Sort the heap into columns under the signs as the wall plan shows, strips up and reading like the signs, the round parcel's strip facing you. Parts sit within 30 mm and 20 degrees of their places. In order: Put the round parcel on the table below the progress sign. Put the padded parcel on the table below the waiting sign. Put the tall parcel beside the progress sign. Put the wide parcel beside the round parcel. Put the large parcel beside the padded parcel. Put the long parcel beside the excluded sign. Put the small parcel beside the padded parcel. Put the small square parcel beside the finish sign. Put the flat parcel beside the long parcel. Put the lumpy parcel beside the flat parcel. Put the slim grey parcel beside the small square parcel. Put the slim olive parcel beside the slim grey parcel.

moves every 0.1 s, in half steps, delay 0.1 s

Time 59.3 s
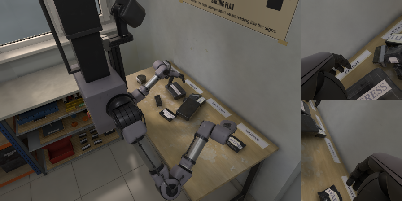C541 R577730438526595516537475589030t515525625i522569625m505569625r489540566l473537560e496720365 L521748574505600502408505461096t515519620i527385618m505382617r483381613l458386594e438732519

L501502502t500505497r500499500
Lm500499499l500498498
hold
L500504500
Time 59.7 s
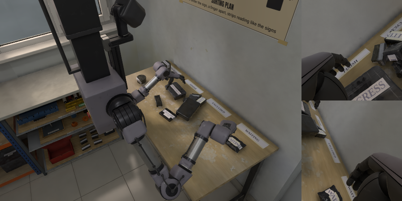C541 R577730438526595516537474589030t515525625i522569625m505569625r489540566l473537560e496720364 L521748575505600502408505461096t515525617i527382616m505381617r483380614l458389597e438732519

L500512500
L501520502
L501528502l499497497
L501534502
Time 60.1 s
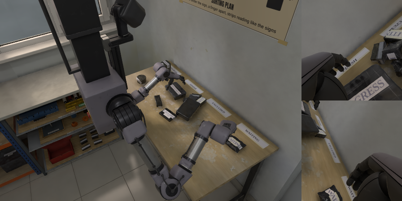C541 R577730438526595516537475589030t515525625i522569625m505569625r489540566l473537560e496720364 L522751575505600502408505461096t515525617i527381616m505381617r483380614l458388596e437733519

L500536500
L500532500
L500526500
L503516501
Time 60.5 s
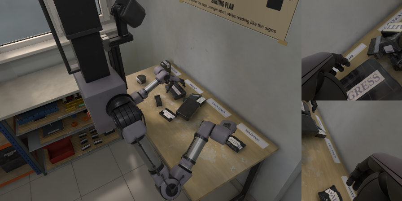C541 R577730438526595516537475589030t515525625i522569625m505569625r489540566l473537560e496720364 L522759575505600502408505461096t515525617i527381616m505381617r483380614l458388596e436733518

hold
hold
hold
Lt500496501i500504502m500503502r500505503l503511508
